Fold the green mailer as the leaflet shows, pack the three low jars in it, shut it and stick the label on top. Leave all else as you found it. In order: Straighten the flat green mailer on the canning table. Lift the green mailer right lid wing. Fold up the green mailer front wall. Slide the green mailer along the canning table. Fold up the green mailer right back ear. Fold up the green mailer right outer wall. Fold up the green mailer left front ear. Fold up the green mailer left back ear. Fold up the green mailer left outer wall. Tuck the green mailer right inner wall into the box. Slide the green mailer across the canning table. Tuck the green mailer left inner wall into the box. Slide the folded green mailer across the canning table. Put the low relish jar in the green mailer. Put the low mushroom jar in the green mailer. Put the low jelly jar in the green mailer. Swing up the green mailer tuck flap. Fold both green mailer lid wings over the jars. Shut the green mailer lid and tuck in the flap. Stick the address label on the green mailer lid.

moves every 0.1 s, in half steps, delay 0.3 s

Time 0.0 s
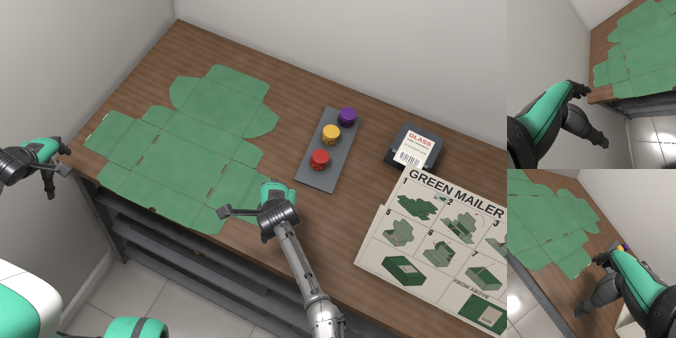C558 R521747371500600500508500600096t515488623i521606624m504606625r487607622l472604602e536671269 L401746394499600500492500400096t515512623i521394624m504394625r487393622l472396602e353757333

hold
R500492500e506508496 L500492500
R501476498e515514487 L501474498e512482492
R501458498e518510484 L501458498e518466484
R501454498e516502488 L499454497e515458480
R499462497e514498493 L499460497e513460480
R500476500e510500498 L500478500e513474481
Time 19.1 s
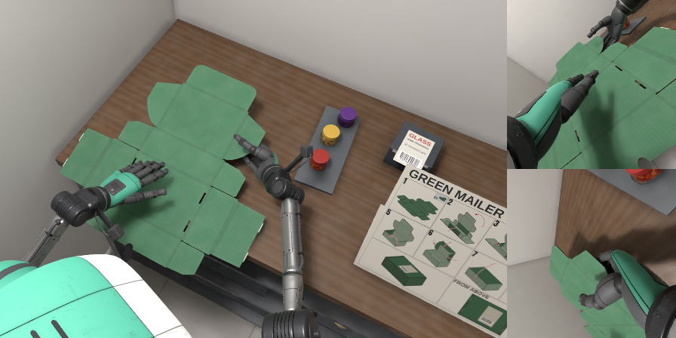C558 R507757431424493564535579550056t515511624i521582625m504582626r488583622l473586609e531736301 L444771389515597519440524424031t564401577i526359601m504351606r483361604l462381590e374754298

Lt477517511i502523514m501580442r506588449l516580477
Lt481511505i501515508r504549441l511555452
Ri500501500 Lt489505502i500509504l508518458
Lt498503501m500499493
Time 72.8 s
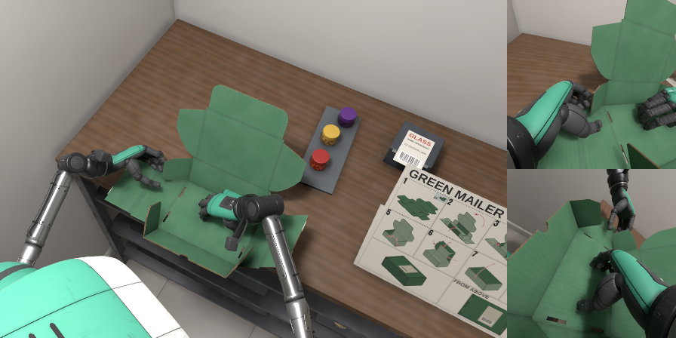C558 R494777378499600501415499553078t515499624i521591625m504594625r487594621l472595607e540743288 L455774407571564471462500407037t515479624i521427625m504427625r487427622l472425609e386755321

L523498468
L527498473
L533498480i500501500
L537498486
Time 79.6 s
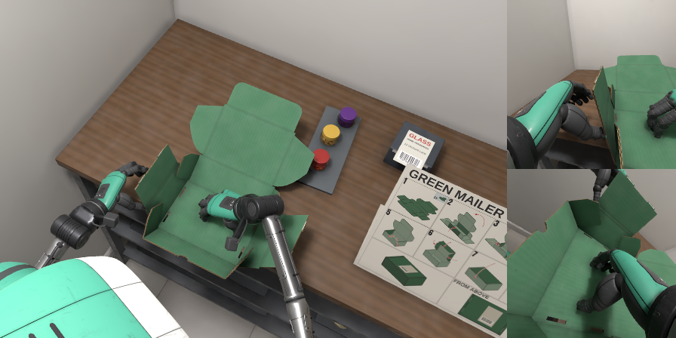C558 R494777378499600501415499553078t515499624i521591625m504594625r487594621l472595607e540743288 L445765393560572536508539408065t520495625i521415625m504415625r487414622l472412609e376753282

L451508467505486504500e494468440
L478504486e495482472
hold
L502502505499500502500
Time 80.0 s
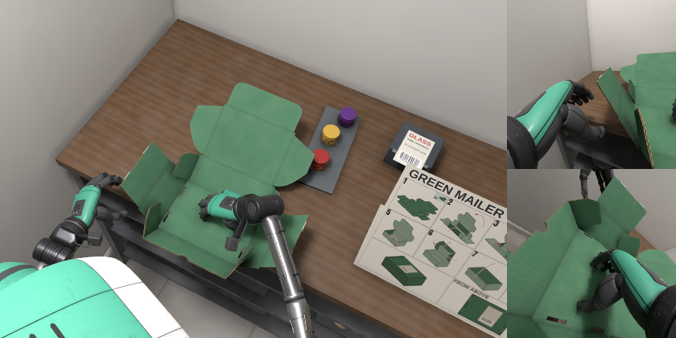C558 R494777378500600501415499553078t515499624i521591625m504594624r487594621l472595607e540743288 L432766387552571547518544412063t516492625i521415625m504415625r487414622l472412609e378749268

hold
hold
hold
hold
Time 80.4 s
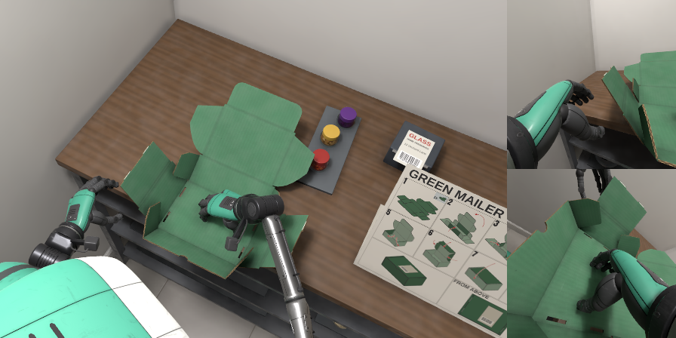C558 R494777378500600501415499553078t515499624i521591625m504594625r487594621l472595607e540743288 L431767386551572548519544413062t515492625i521415625m504415625r487414622l472412609e378747264

L503504503
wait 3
Li500499500
Lt499505501i501494501m500496501r500507499l501501500
Lt499512500i502488501m501490501r501527489l503518500
Lt500517499i502483499m502483500r502544466l506541487
Lt500515498i502489499m502483499r502536451l506546464
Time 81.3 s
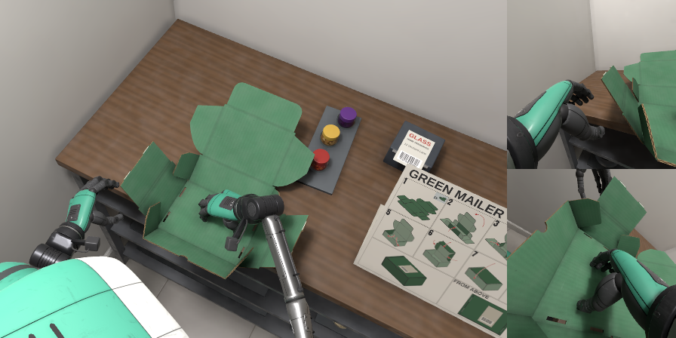C558 R494777378500600501415499553078t515499624i521591625m504594625r487594621l472595607e540743288 L431767386551572548519544413065t515493625i521412626m504414626r487415621l472413609e378747264

Li501493498r501517459l503527453
Ll501508468
Lr501500494l500499485
Lr501500498l501501497
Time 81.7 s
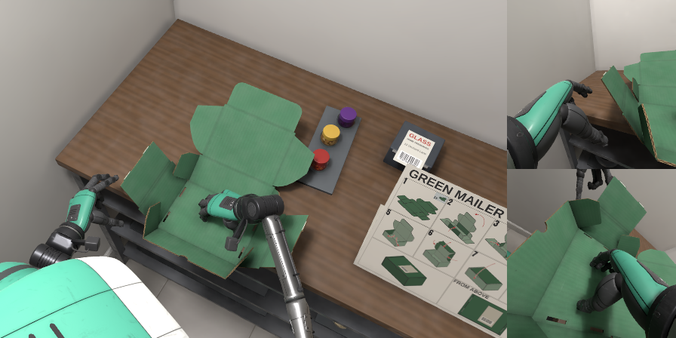C558 R494777378500600501415499553078t515499624i521591625m504594625r487594621l472595607e540743288 L431767386551572548519544413096t515510624i523397625m506396626r489460579l479460585e378747264

Lr500499499l501500498
L502500505t500495501i500503501m500501500l500499498
L502490531494502513500t500489501i500510501m500507500
L501474566485504533500t500485501i500515501m500512500
L505454583478510540500t500487500i500512500m500512500
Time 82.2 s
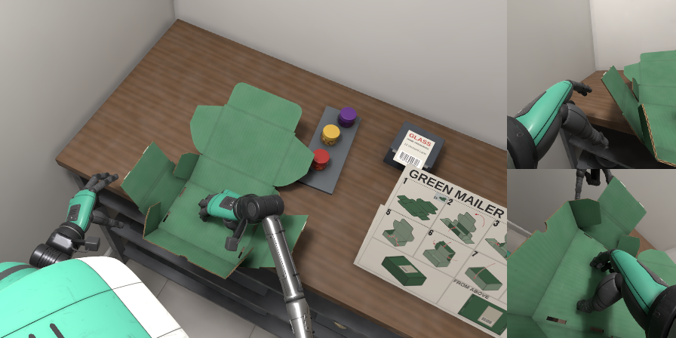C558 R494777378500600501415499553078t515499624i521591625m504594625r487594621l472595607e540743288 L431767386551572548519544413096t515512623i524394624m506394625r490460567l479462561e378747264

L510442581475522537500t500488500i500511500m500512500
L518438567478534530500t500487500i500512500m500512500
L526436555479542523500t500486500i500512500m500512500
L535440544482546516500t500495500i500510500m500512500
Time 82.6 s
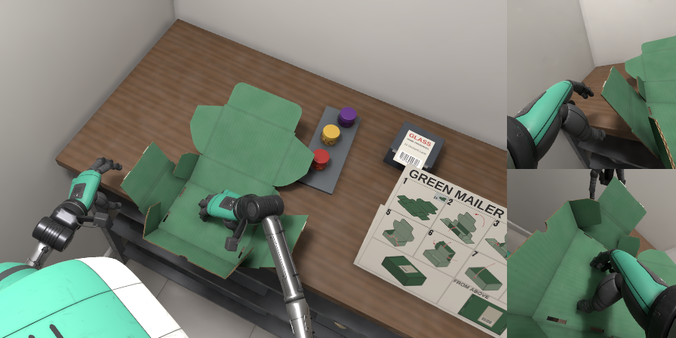C558 R494777378500600501415499553078t515499624i521591625m504594625r487594621l472595607e540743288 L431762396538584539508539408075t515497624i524409625m506405625r490460566l478461560e372751285

L541446536485550509500t500497500i500505500m500510500
L545458526489552506500t500498500i500503500m500505500
L548466521494554504500m500503500
L549476517497554501500i500503500r500500499
